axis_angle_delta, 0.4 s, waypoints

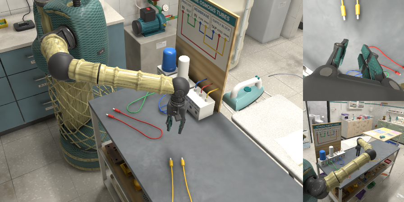R 895 -264 134, -1 0 -100, -96 -29 1, 40. Camera 1343 -1105 1122, -43 62 -66, 82 57 1

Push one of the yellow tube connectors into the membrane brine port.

position: 6.4 -12.3 -5.7; rotation: -0.01 -0.02 1.00 20.1
